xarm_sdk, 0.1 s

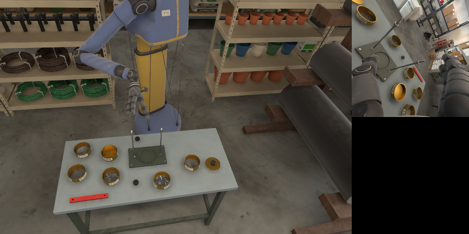R 667 -573 312, 84 -30 -46, 15 -68 72, 152, tips 0 -92 177, 15 90 178, -15 90 178. Base. Camera 1545 -1018 1345, -53 44 -73, 58 81 8
arm.set_servo_cartesian([666.8, -573.4, 311.9, 122.4, -31.9, 51.8])
arm.set_gripper_position(850)
arm.move_thumb(0.0, -91.9, 176.7)
arm.move_index(15.2, 90.3, 178.2)
arm.move_middle(-15.2, 90.3, 178.2)
base.move(0.0, 0.0, 0.0)

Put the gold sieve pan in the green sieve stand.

arm.set_servo_cartesian([645.2, -613.6, 281.9, 129.5, -40.0, 40.9])
arm.move_thumb(0.0, -91.7, 176.7)
arm.move_index(15.2, 90.1, 178.2)
arm.move_middle(-15.2, 90.1, 178.2)
base.move(0.0, 0.2, 0.0)
